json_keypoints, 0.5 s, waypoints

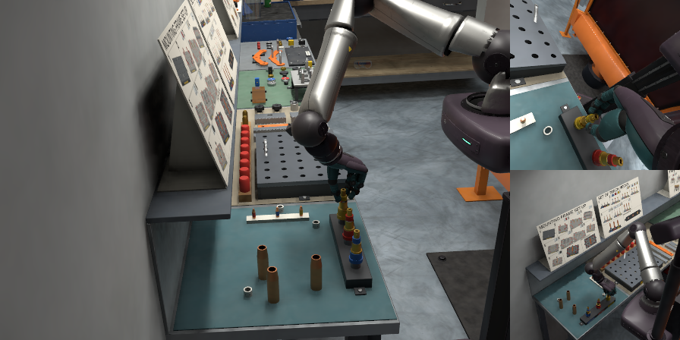R 381 -48 107, 0 0 -100, -88 -47 0, 17, tips 15 30 125, 24 61 125, 6 61 125, -10 43 56, -22 42 51. Base. Camera 651 1075 753, -5 -89 -45, -100 8 -6
{"arm": {"points": [381.8, -47.9, 226.5, 397.6, -39.4, 106.5, 365.1, -56.6, 106.6], "thumb": [15.5, 29.6, 124.8], "index": [23.6, 61.4, 124.9], "middle": [5.9, 61.4, 125.3], "ring": [-10.5, 42.8, 56.2], "little": [-21.7, 41.7, 51.2]}, "base": [0.0, 0.0, 0.000]}

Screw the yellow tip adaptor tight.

{"arm": {"points": [382.6, -46.4, 226.2, 386.6, -25.6, 106.2, 377.8, -67.6, 106.3], "thumb": [15.1, 28.4, 124.2], "index": [23.6, 65.4, 124.9], "middle": [5.9, 65.8, 125.4], "ring": [-10.4, 40.2, 65.5], "little": [-20.9, 39.1, 58.8]}, "base": [0.1, -0.2, 0.000]}
